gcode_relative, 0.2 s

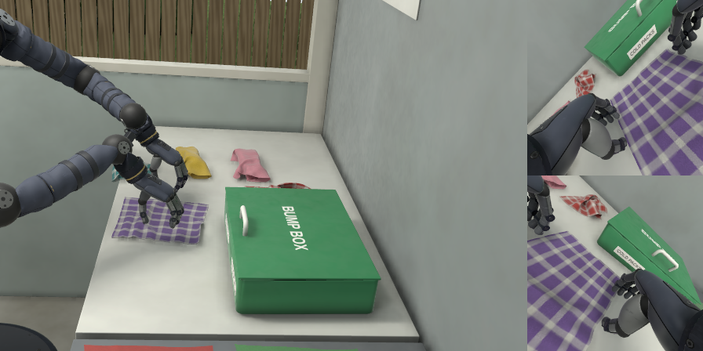R 568 -61 57, -1 0 -100, 99 13 -1, 51, tips 15 14 124, 21 80 126, 4 80 125, -13 80 122, -27 83 109. L 559 153 54, 0 0 -100, -99 11 1, 37, tips 15 -21 124, 21 -73 125, 4 -73 125, -13 -74 122, -28 -76 110. Base. Camera 773 -1542 832, 3 92 -39, 100 0 8

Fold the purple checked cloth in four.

T1 G91 G1 X-1.2 Y0.5 Z-5.6 A0.0 B0.0 C0.0 S51.7
T2 G91 G1 X-0.5 Y-0.5 Z-4.6 A0.0 B0.0 C-0.5 S51.6
T2 M100 (ring) -0.9 -3.4 0.1
T2 M100 (little) 1.0 -1.4 -0.8
